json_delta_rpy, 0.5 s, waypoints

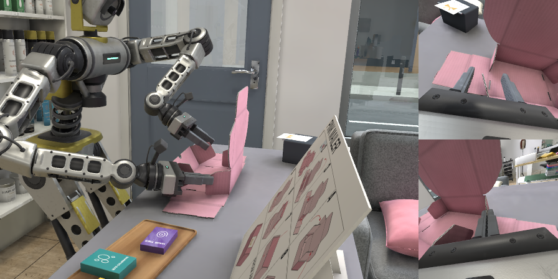R 494 -262 48, 88 46 -12, 46 -89 -1, 2. L 431 -10 73, 85 -1 -53, 0 -100 1, 60. Base. Camera 705 -1183 392, -22 94 -25, 97 23 3

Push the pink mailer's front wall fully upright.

{"right": {"position": {"x": 0.2, "y": -1.4, "z": -1.0}, "rotation": {"roll": -0.2, "pitch": 0.1, "yaw": 0.1}, "grip": 0.00}, "left": {"position": {"x": 21.2, "y": -7.7, "z": -39.4}, "rotation": {"roll": 0.7, "pitch": -0.4, "yaw": 0.1}, "grip": 0.35}, "base": {"forward": 0.0, "left": 0.1, "turn_left": 0.0}}
